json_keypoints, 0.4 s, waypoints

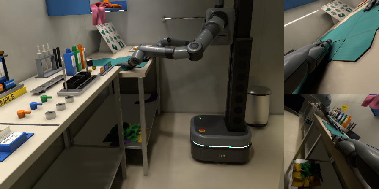R 541 -66 753, 13 35 -93, 50 78 37, 30, tips 58 103 74, 33 144 96, 6 156 99, -22 147 94. L 679 260 754, 22 -28 -93, -68 64 -36, 29, tips 58 -103 74, 33 -143 95, 6 -155 99, -22 -146 94. Base. Camera 285 1884 1187, 17 -93 -33, -99 -16 -5
{"right": {"points": [525.2, -108.8, 863.8, 528.0, -86.0, 743.4, 553.2, -46.7, 761.9], "thumb": [58.0, 102.9, 74.1], "index": [33.4, 143.7, 95.7], "middle": [5.6, 155.6, 98.5], "ring": [-22.2, 147.2, 93.7]}, "left": {"points": [652.6, 294.4, 865.8, 662.5, 276.1, 745.1, 696.0, 244.5, 762.7], "thumb": [58.3, -103.2, 74.0], "index": [33.4, -142.9, 95.0], "middle": [5.6, -155.0, 99.0], "ring": [-22.1, -145.9, 94.3]}, "base": [0.0, 0.0, 0.000]}

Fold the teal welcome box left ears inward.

{"right": {"points": [470.0, -144.2, 865.7, 471.2, -122.2, 745.5, 493.9, -85.9, 761.0], "thumb": [58.2, 103.6, 74.2], "index": [33.3, 141.6, 96.7], "middle": [5.6, 148.6, 106.5], "ring": [-21.0, 138.7, 102.3]}, "left": {"points": [592.7, 257.6, 865.8, 600.4, 240.2, 745.0, 632.8, 210.5, 760.4], "thumb": [58.3, -103.6, 74.1], "index": [33.4, -142.5, 95.3], "middle": [5.6, -148.8, 105.1], "ring": [-21.0, -141.2, 100.4]}, "base": [-0.1, 0.0, 0.000]}
